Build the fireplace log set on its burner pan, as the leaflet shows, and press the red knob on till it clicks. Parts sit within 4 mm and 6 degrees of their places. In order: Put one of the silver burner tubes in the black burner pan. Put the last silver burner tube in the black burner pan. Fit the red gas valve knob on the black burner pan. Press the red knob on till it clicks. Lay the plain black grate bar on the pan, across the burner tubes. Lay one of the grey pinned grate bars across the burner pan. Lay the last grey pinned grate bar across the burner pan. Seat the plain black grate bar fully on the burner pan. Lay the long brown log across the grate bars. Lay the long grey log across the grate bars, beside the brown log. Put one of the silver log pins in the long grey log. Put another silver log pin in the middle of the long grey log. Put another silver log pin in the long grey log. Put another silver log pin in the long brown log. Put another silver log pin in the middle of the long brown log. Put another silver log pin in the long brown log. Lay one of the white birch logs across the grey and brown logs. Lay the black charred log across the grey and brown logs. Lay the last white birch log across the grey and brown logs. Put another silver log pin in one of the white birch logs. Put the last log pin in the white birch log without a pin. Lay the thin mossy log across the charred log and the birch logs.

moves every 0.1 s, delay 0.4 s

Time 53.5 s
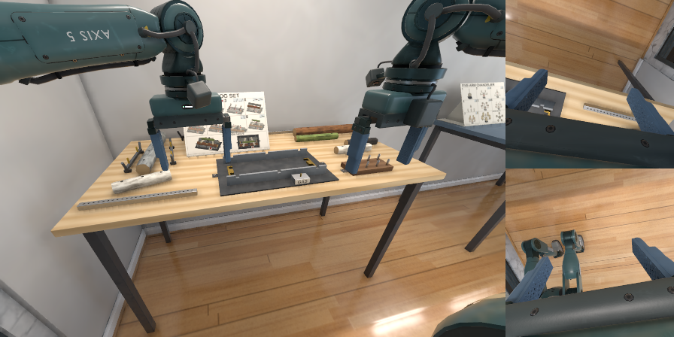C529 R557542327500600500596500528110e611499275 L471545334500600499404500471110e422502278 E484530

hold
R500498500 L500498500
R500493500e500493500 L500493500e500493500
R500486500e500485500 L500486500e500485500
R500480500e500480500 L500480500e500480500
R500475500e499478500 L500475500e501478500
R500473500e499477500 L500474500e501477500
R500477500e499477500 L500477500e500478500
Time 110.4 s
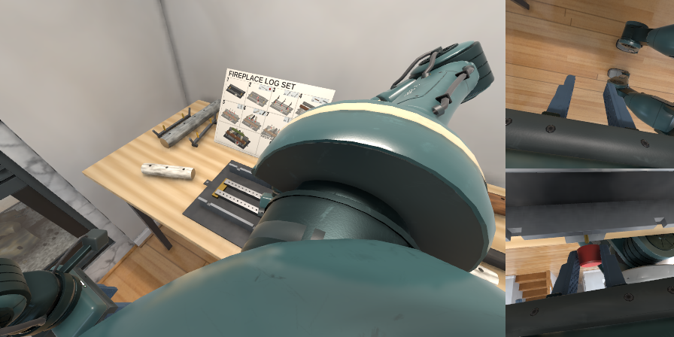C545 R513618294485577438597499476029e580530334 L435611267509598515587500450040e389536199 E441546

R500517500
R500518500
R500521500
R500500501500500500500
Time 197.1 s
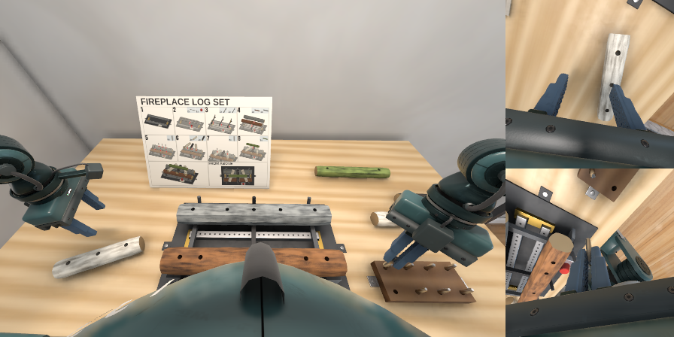C545 R561593282477595478570500429006e633542243 L401603306504600506523505403058e364537239 E502546

R444500525 L494506500
R443500525
R443500525
R443501525
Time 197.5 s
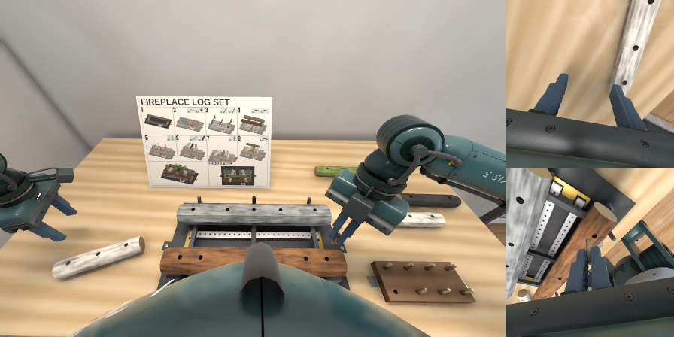C545 R537592292478595477570500429006e620554274 L384608305501600501527500404058e364536234 E502546

R444501525
R445501524
R444500525501501501500
R451500522
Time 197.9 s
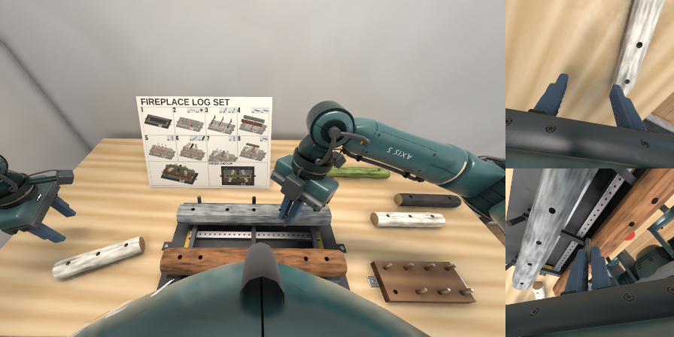C545 R513592303477595477570500429006e599558295 L383609305500600500527500404058e364536234 E502546

R464500516
R479500510
R492500505
hold
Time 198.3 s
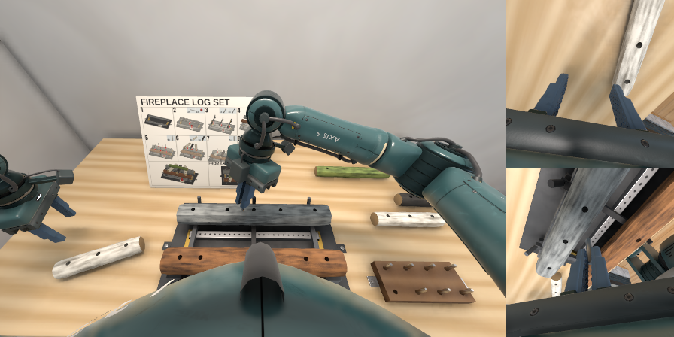C545 R489593313477595477570499428006e575557306 L383609305500600500527500404058e364536234 E502546

hold
hold
hold
R499511501
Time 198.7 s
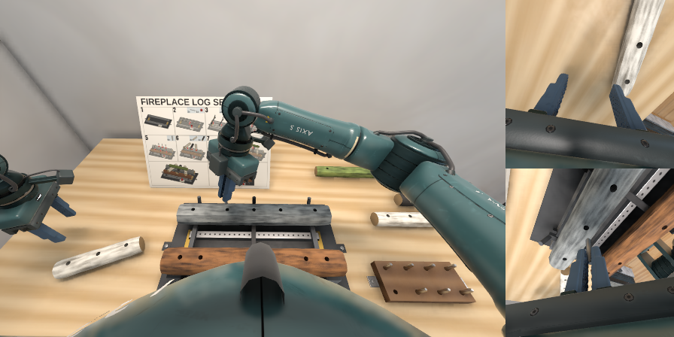C545 R481593316477595478569500428006e565556308 L383609305500600500527500404058e364536234 E502546

R499520501
R499522500
R500519500
R500518501
R500516501
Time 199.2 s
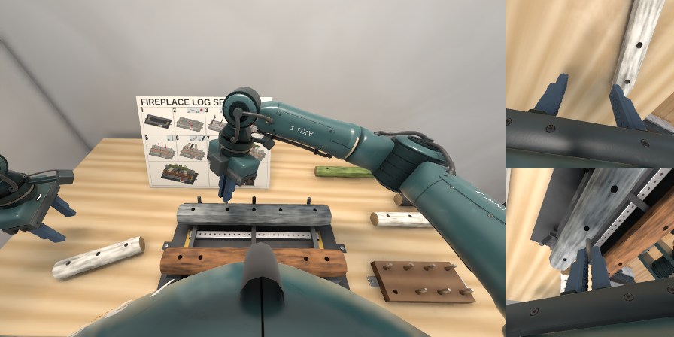C545 R481594316477595478569501428006e565557308 L383609305500600500527500404058e364536234 E502546

R500509500
R500503500
hold
hold
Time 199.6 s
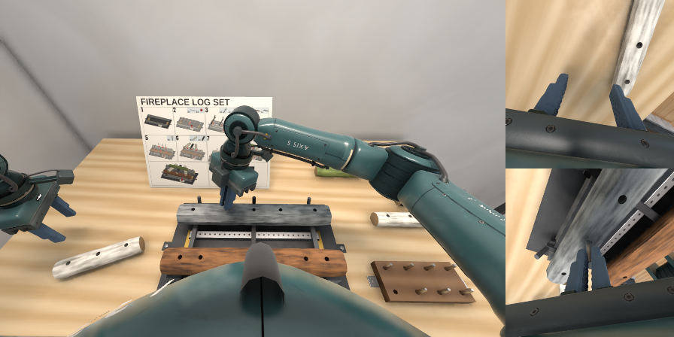C545 R481603316477595478569501428006e565561307 L383609305500600500527500404058e364536234 E502546

R500500500500499500514
hold
hold
hold
R500493500
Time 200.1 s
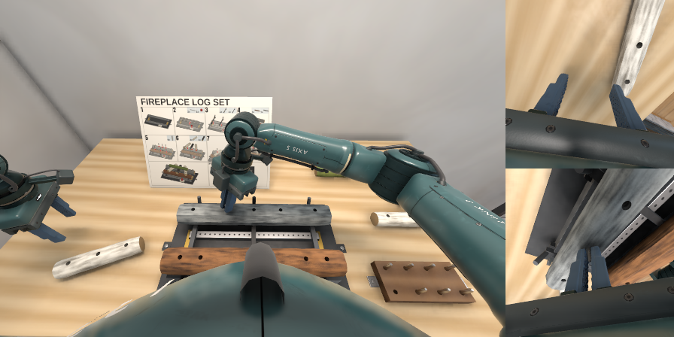C545 R481605316477595478569501428006e565562306 L383609305500600500527500404058e364536234 E502546

R501479499
R512474496500500499504
R531480491501501498500
R546490486
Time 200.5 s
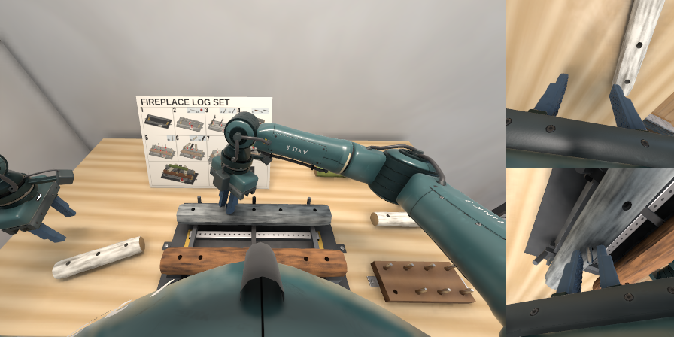C545 R481605316477595478570501429020e565562306 L383609305500600500527500404058e364536234 E502546

R554497484501500499500
R556503483501500498500
R556506483501500498500
R557507482501500498500
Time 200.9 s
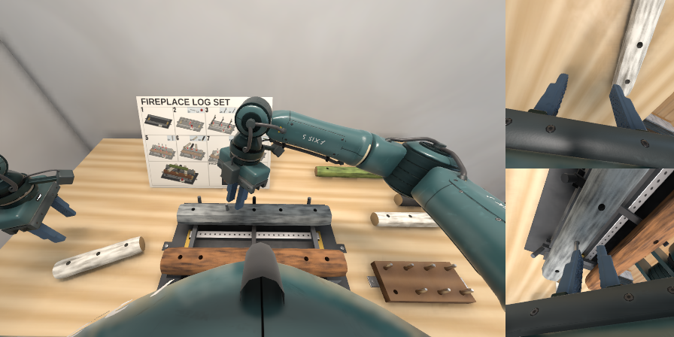C545 R490596314478595479569500428020e571558307 L383609305501600500527500404058e364536234 E502546

R558507482501500498500
R558507482501500498500
R558507482501500498500
R558507482501500497500
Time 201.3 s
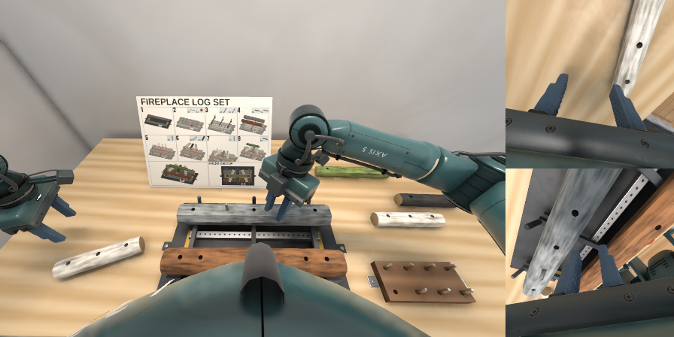C545 R514597307480596482569501428024e593558298 L383609305501600500527500404058e364536234 E502546

R557507483
R557508483501500498500
R557509482501500498500
R557510483501500498500
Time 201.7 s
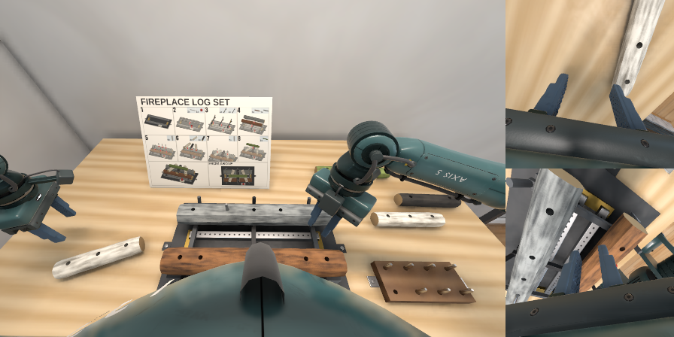C545 R538600299482597484569501428024e614556281 L383609305501600500527500404058e364536234 E502546

R555512484501500498500
R545514486501500498500
R531516490
R517513495
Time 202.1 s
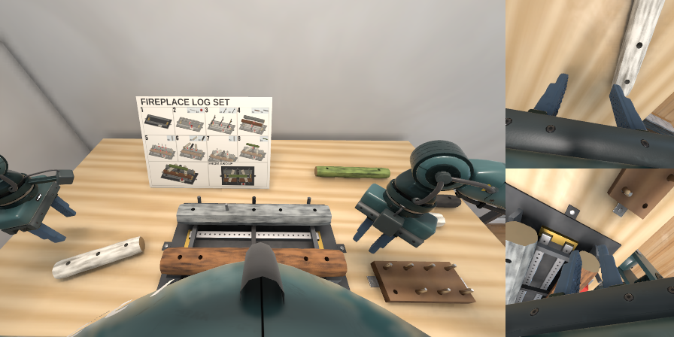C545 R563604292485598486569500428024e629549257 L383609305501600500527500404058e364536234 E502546

R507507498500500499500
hold
hold
R498512501501500500500
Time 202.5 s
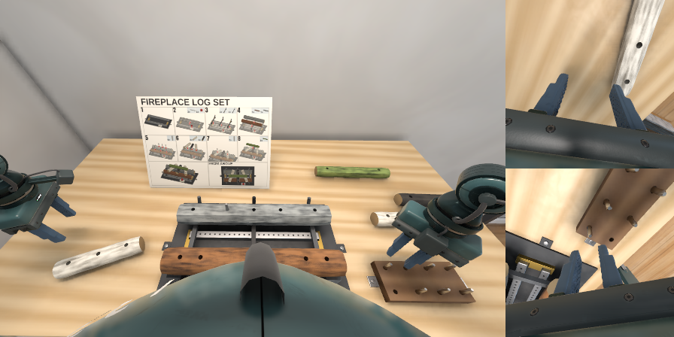C545 R580610286487598487569500428024e634540238 L383609305500600500527500404058e364536234 E502546

R497525502501499500500
R498529501
R499524501500500500476
R500514500
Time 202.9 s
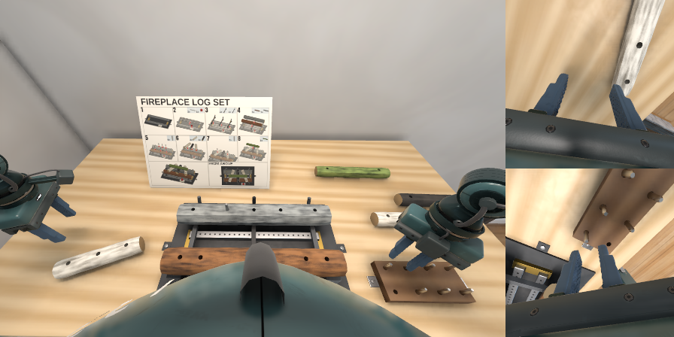C545 R581611286488598488569500428024e634539236 L383609305500600500527500404058e364536234 E502546

hold
hold
hold
hold
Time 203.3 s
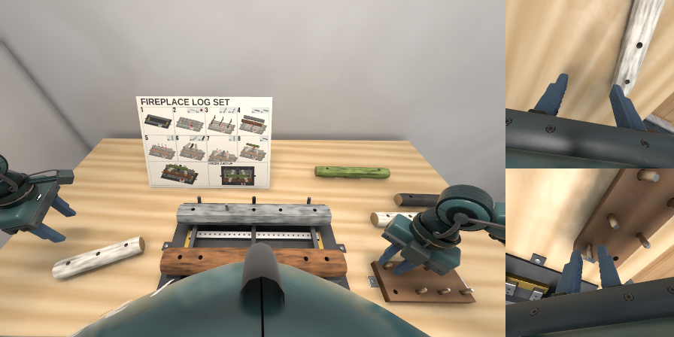C545 R580622287488598488570500428018e633543240 L383609305500600500527500404058e364536234 E502546

R500497500
R500485500
R499470500
R495457502
R488451504
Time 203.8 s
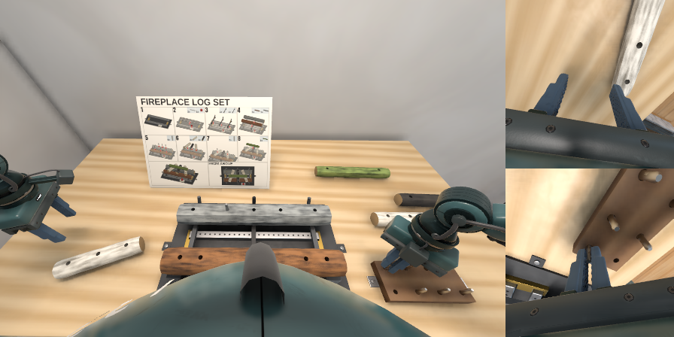C545 R580622287488599488570500428006e633543240 L383609305500600500527500404058e364536234 E502546

R475454509
R463462513
R452473518e487518559
R446484520e479518567
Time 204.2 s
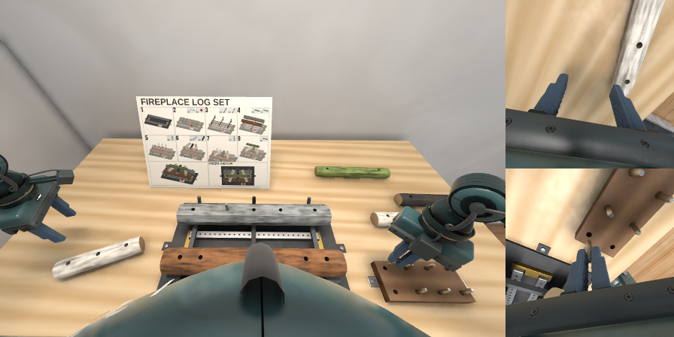C545 R579611287488599488569500428006e634540238 L383609305500600500527500404058e364536234 E502546

R442492522
R440497522
R440500522
R440501522
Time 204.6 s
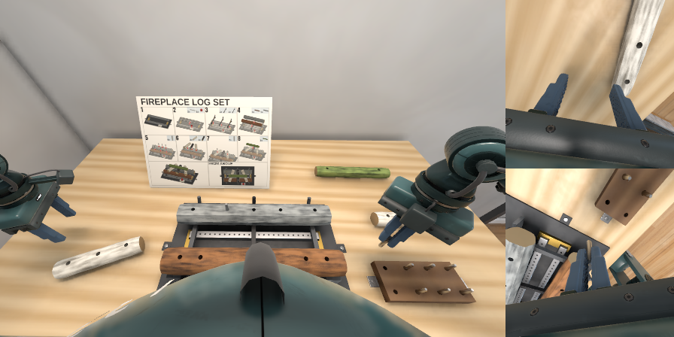C545 R565594292487599488569500428006e631545253 L383608305500600500527500404058e364536234 E502546

R439501522501500501500
R439501522
R440501522
R443501521
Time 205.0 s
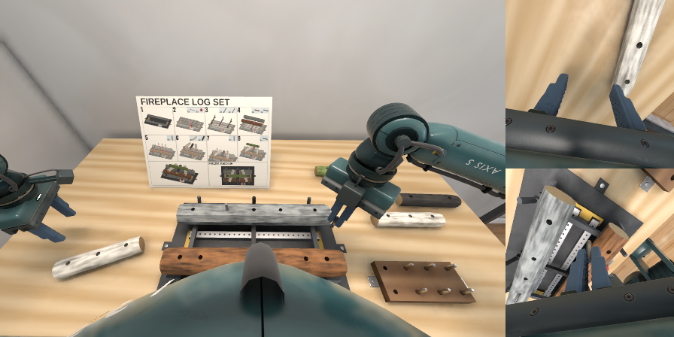C545 R540592302488598487569500428006e615553282 L383608305500600500527500404058e364536234 E502546

R454501518
R468501513
R484500507
hold
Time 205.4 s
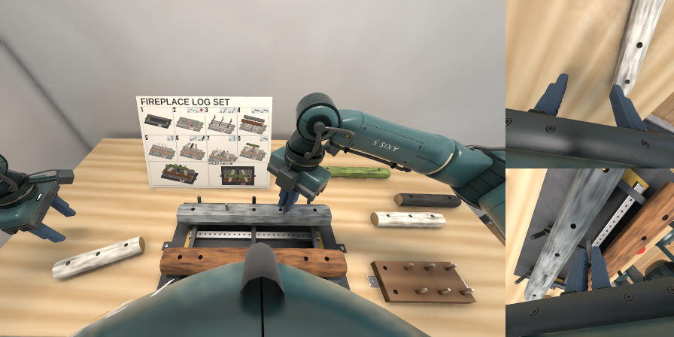C545 R514593311487598487569500428006e591555300 L383608305500600500527500404058e364536234 E502546

hold
hold
R500510501
R500520501
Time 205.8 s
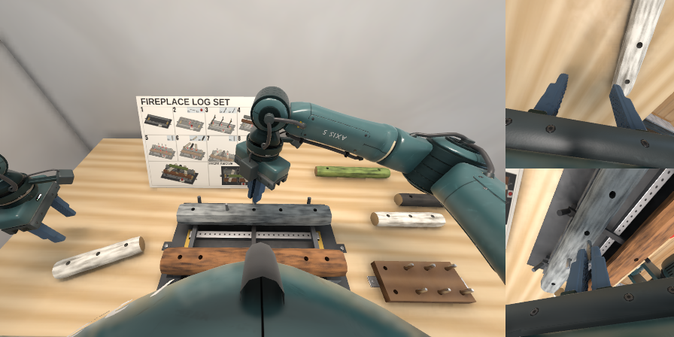C545 R499593316487598488569500428006e577555306 L383608305500600500527500404058e364536234 E502546

R500522501
R500519500
R500517500
R500515500
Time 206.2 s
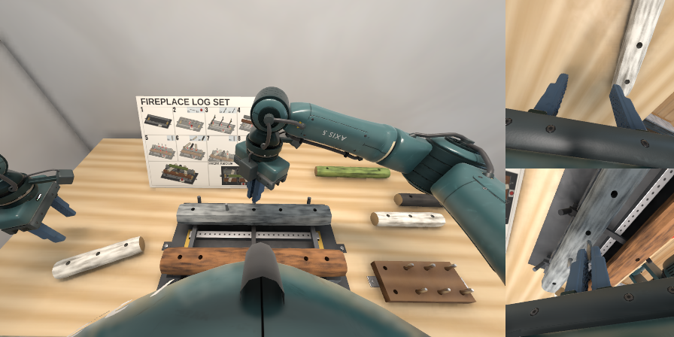C545 R499594316487598488569501428006e577555306 L383608305500600500527500404058e364536234 E502546

R500509500
R501503500
hold
hold
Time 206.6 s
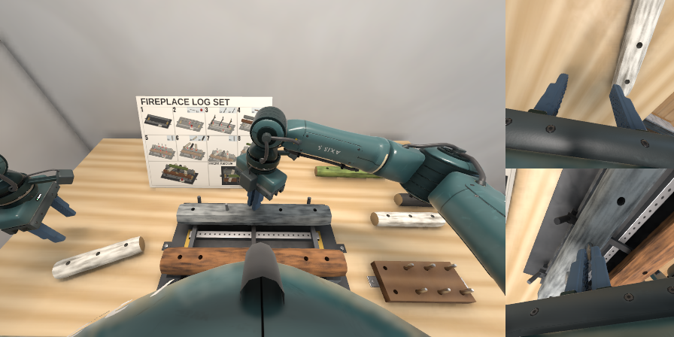C545 R499603316487598488569501428006e578560304 L383608305500600500527500404058e364536234 E502546

R500501500500500500514
hold
hold
hold
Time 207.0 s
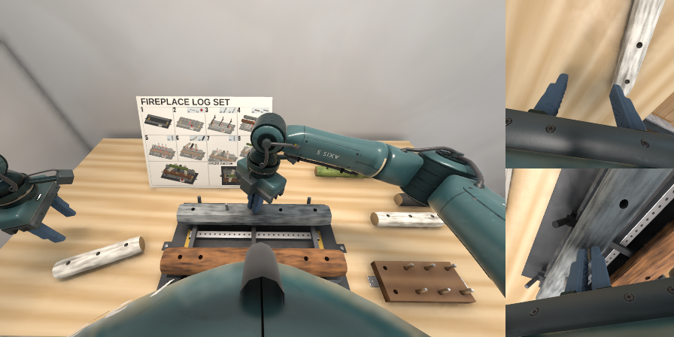C545 R499605316486598488569501428006e578561304 L383608305500600500527500404058e364536234 E502546

R500492500
R501479500
R511474495500500500504
R529480486
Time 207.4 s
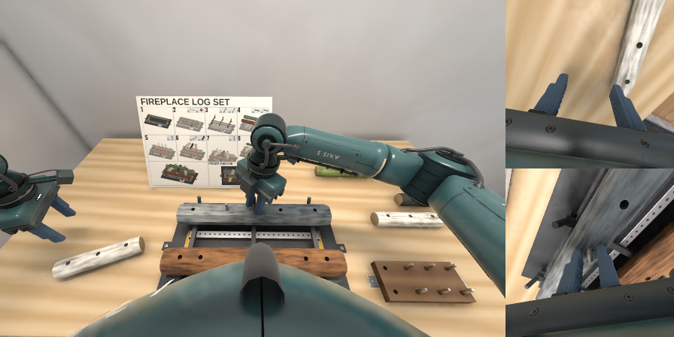C545 R499605316486598488569501428020e578561304 L383608305500600500527500404058e364536234 E502546

R544490480
R551497477
R553502476499500499500
R553506475
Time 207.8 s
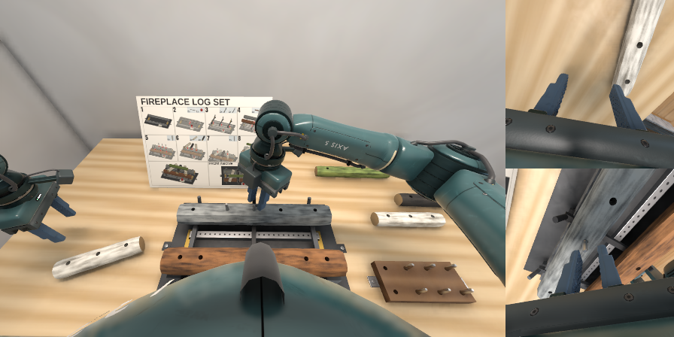C545 R502598315486598488569501428024e580558304 L383609305501600500527500404058e364536234 E502546

R554507475
R555507475
R555507475
R555507474
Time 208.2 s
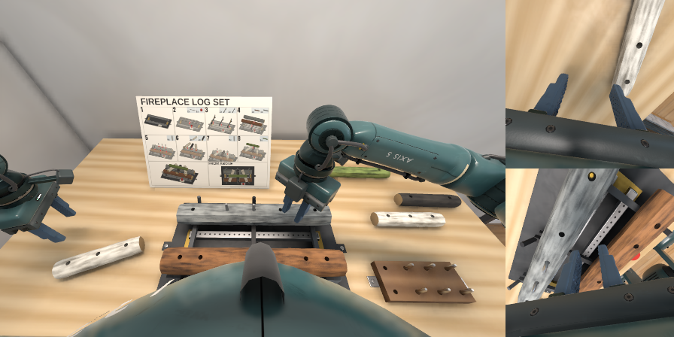C545 R524596305487598488569501428024e600557295 L383608305501600500527500404058e364536234 E502546

R554507474
R554507475
R554508475499501500500
R554508475
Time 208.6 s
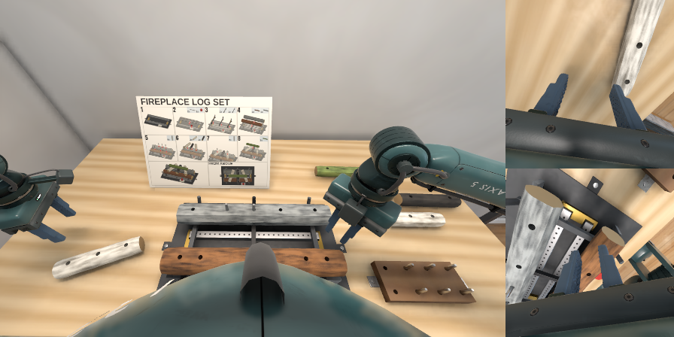C545 R547599294487598488569501428024e620554274 L383608305501600500527500404058e364536234 E502546

R554510475
R552512476
R543514481e495475457
R530516487
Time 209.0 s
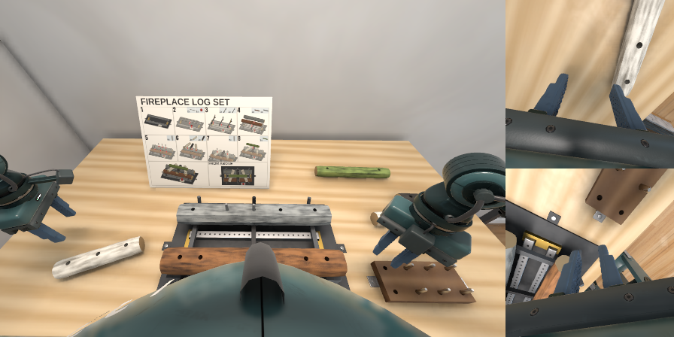C545 R570602284487598488569500427024e633543245 L383608305501600500527500404058e364536234 E502546

R516513494
R506507497
hold
hold
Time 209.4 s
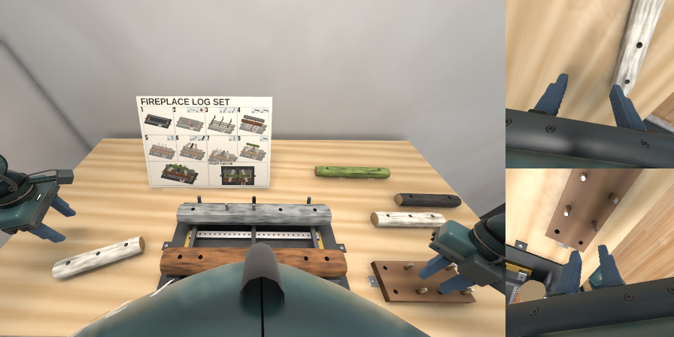C545 R590608275487598488569500427024e632528221 L383608305500600500527500404058e364536234 E502546

hold
R499513502501500500500
R499525503501499500500
R499528501
R500523501500500500476
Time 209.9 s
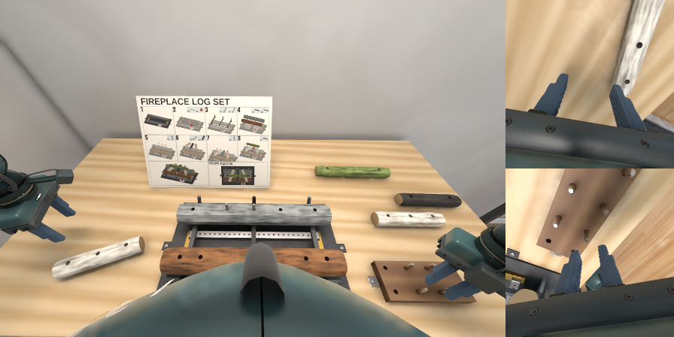C545 R593610273487598488569500428024e632527219 L383608305500600500527500404058e364536234 E502546

R500514500
R500505500
hold
hold
